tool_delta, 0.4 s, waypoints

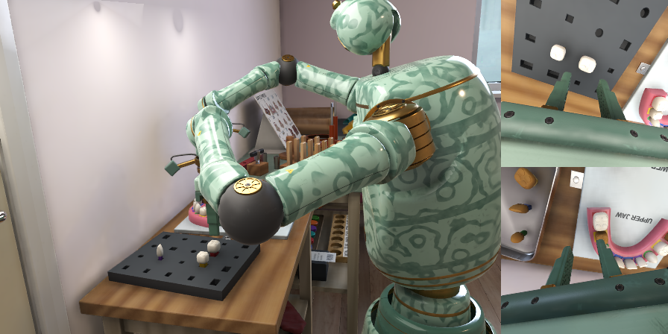R -111 337 1163, 0 100 0, 16 0 -99, 36. L -88 341 812, 0 100 1, 20 -1 98, 40. Base. Camera 432, -1 26 97, 100 5 0

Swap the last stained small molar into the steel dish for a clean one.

R494530512500500503500 L522453514501500518500 B500500500
